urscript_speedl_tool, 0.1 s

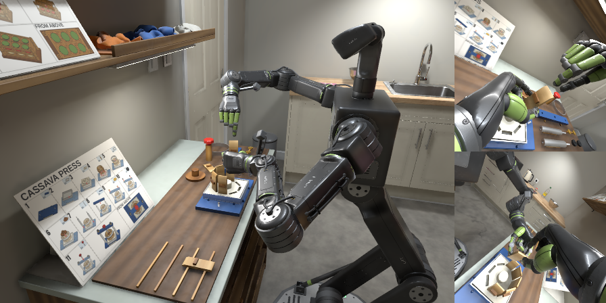R 29 420 1129, 0 96 -26, -1 -26 -96, 13, tips 15 27 124, 15 67 126, 6 44 74, -10 41 66, -22 39 60. L 26 495 1097, 1 28 96, 100 -1 -1, 17, tips 15 -24 124, 15 -69 125, 7 -45 63, -10 -42 56, -22 -42 51. Base. Camera 699, 0 40 91, 100 0 0

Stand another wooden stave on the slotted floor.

speedl(in_tool([0.000, 0.000, 0.000, 0.00, 0.00, 0.00]), a=5) # right
rq_move(220) # right
set_thumb([0.000, 0.000, 0.000]) # right
set_index([0.000, 0.000, 0.000]) # right
set_middle([0.000, 0.000, 0.000]) # right
set_ring([0.000, 0.000, 0.000]) # right
set_little([0.000, 0.000, 0.000]) # right
speedl(in_tool([0.007, 0.002, 0.017, -0.04, 0.01, 0.05]), a=5) # left
rq_move(250) # left
set_thumb([0.000, 0.000, 0.000]) # left
set_index([0.000, 0.000, 0.000]) # left
set_middle([0.000, 0.000, 0.000]) # left
set_ring([0.000, 0.000, 0.000]) # left
set_little([0.000, 0.000, 0.000]) # left
set_base([0.000, 0.000, 0.00])
